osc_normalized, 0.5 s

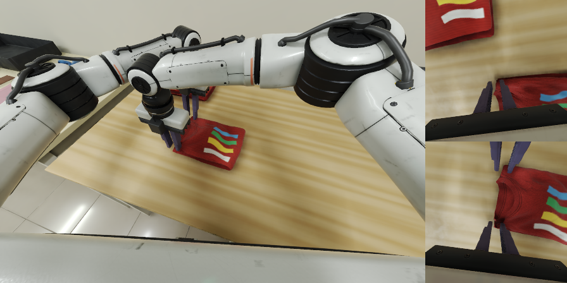R 429 152 30, 7 4 -100, -27 -96 -6, 22. L 583 113 31, -2 6 -100, -27 -96 -6, 22. Base. Head 3 53. Camera 144 4 435, 60 3 -80, 5 -100 0

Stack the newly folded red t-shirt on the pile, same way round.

[0.013, 0.025, 0.152, 0.012, -0.004, 0.001, 0.65, 0.006, 0.029, 0.154, 0.019, 0.002, 0.001, 0.66, 0.000, 0.000, 0.000, 0.000, 0.000]
